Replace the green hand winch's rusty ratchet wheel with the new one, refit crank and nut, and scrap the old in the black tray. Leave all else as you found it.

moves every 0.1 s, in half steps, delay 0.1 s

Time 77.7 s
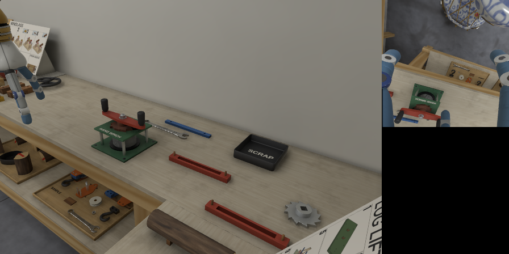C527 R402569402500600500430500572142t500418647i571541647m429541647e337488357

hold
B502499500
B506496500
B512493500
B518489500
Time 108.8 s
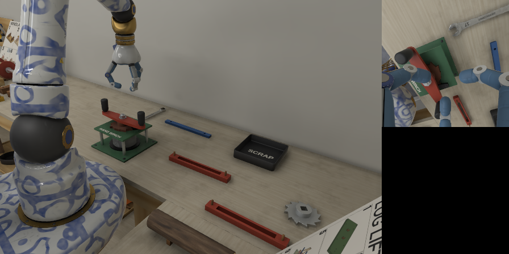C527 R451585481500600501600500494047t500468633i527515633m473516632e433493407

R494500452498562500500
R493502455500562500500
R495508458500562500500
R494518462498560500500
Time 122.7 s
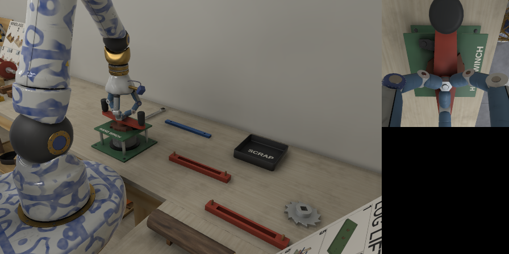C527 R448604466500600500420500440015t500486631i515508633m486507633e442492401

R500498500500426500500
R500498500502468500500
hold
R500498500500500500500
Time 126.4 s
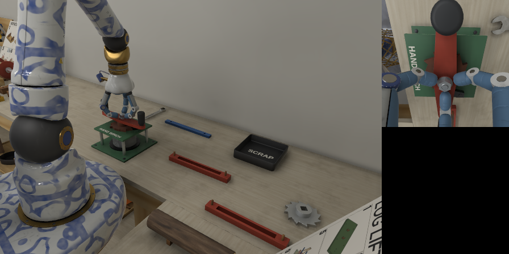C527 R448603466500600499597500526027t500478632i519511633m481511633e434492403

R502500498500610500500
R500500500500610500500
R500498500500608500500
R500498500500608500500
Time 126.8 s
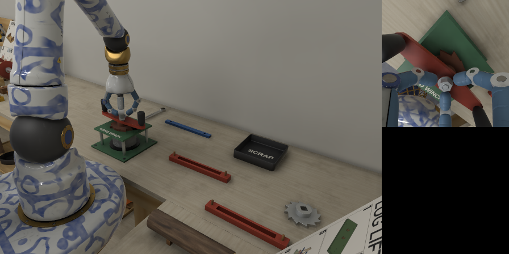C527 R448603466499600500586500450027t500478632i519511633m481511633e433492403

R500500500500602500500
R500500500500566500500
hold
hold
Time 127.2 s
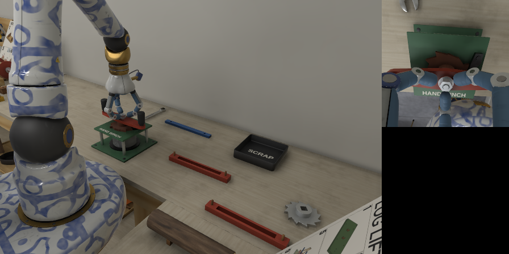C527 R448603466500600500544500410027t500478632i519511633m481511633e432492403

Rt500503501i497498500m503498500
R500500498500500500500t500505501i495497500m505497500
Rt500505500
Rt500505500i495497500m505497500
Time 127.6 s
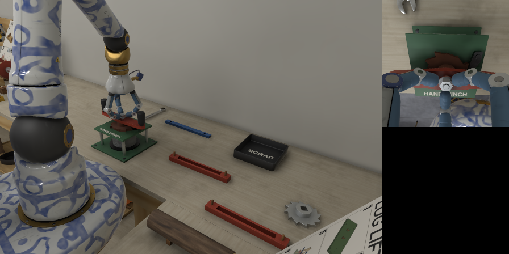C527 R448603466500600500544500410018t500483633i515509633m485508633e432492403

Rt500504500i495497500m505497500
Rt500504500i499500499m503499500
Rt500501499i496498497m503498498
Rt500505495i490494492m509495493
Rt500507494i486492490m512493491
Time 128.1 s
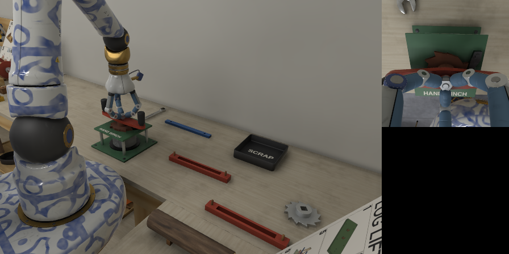C527 R448603466500600500544500410015t500486633i515509634m487507633e432492403

hold
R500498502500492500500t500506496m511494492
R500498502500454500500i486492490
R498498502500414500500t500507495i485492488m513493490
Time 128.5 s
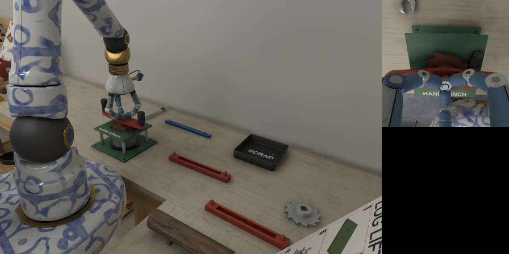C527 R449603466500600500549500413013t500486632i514508634m488507633e432492403

R498498502500394500500t500508495i483491487m515492489
R500498502500388500500t500509494i483490486m515492488
R500498500500386500500e502500500
R500498500500386502500
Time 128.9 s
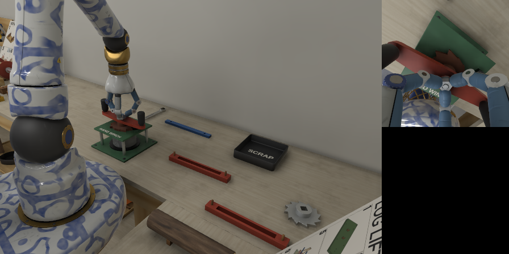C527 R449603466500600500595500470013t500486632i514508634m488507633e433492403

R500498502500388502500
R500498502500390500500
R498498502500388500500
R500498502500388500500
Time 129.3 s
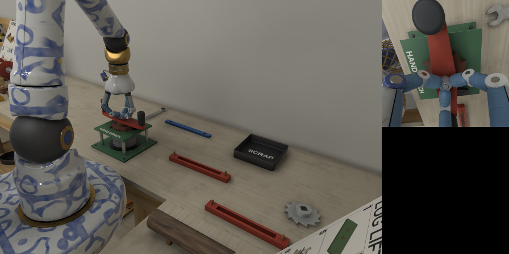C527 R449603466500600500588500548013t500486632i514508634m488507633e435492403

R500498500500388500500
R500498500500388500500
R500498500500388500500
R500498500500390500500
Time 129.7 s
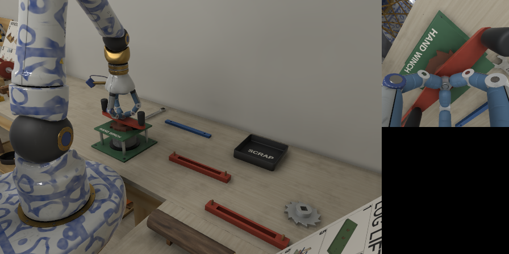C527 R449603466500600500526500597013t500486632i514508634m488506633e436492402

R500498502500390500500
R500498502500388500500
R500498500502388498500
R500498500502388498500
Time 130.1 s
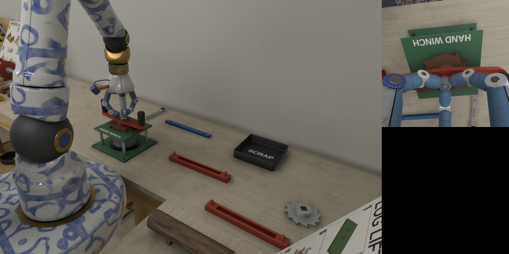C527 R448603466500600500448500586013t500486632i514507633m488506633e438492401

R500498500500388500500
R500498502500388500500i482491486m516494489
R500498502500390500500
R500498502502390498500
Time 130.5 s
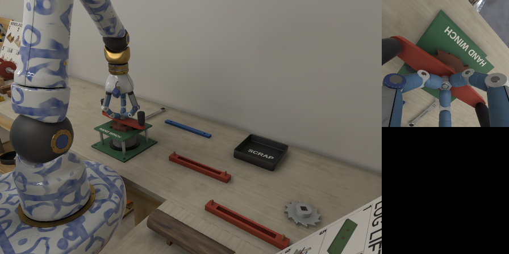C527 R448603466500600500402500522013t500486632i515507634m488507632e440492401

R500498502502388500500
R500498500502388500500
R500498502500388500500
R500498502500396500500
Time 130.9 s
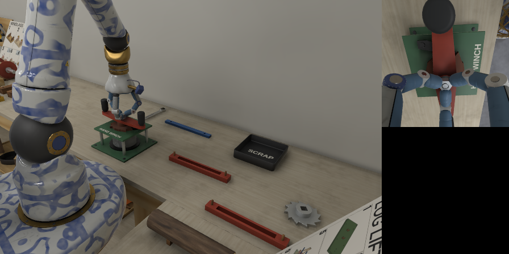C527 R448603466500600500417500445013t500486632i515507634m488507633e442492401

R500498502502434500500
R500500500502474500500
Rt500508495i481492485m515492488
hold
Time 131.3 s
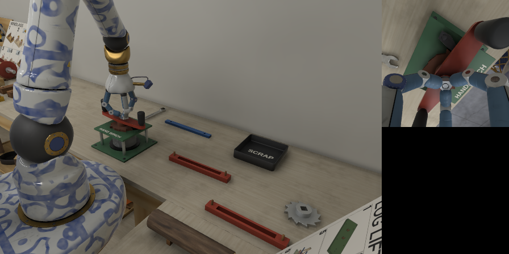C527 R449603466500600500445500417013t500486632i515508634m488507633e443492401

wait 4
R498502502t500505497i485494488m511495492
hold
Ri484494488m511494492
R500500502t500506496i482493486m513493490
R500500500500500500500t500507496
hold
hold
hold
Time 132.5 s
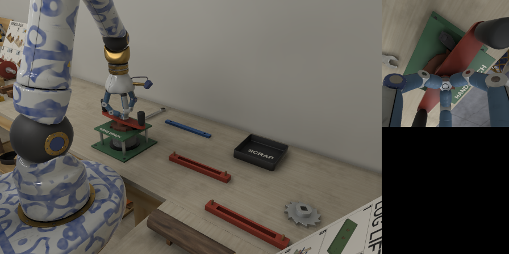C527 R449603466500600500444500417013t500486632i515508633m488507633e443492401

R500500502500504500500t500504498i488495492m508496494
R500500502500508500500t500501500i498499499m502499499
R500500502502514500500t500499500i501500500m499500500
R498500500502524502500t500498500i501501500m499500500
R500500500500554502500t500497500i502501500m498500500
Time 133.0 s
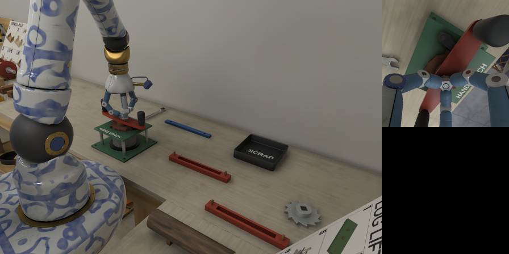C527 R448603466500600501438501421015t500485632i516508634m488508633e443492401

R500500500498588500500t500497500i502502500m498501500
R500500500500606500500t500495500i504503500m494503500
R500500500500608500500i502502499
R500500498500608500500
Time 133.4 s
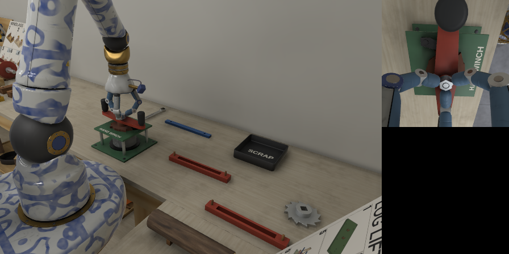C527 R448603466500600501404500473023t500481632i518510634m484510633e441492401

R500500500498610500500
R500500500500610500500
R502498500500608500500
R500498500500608500500
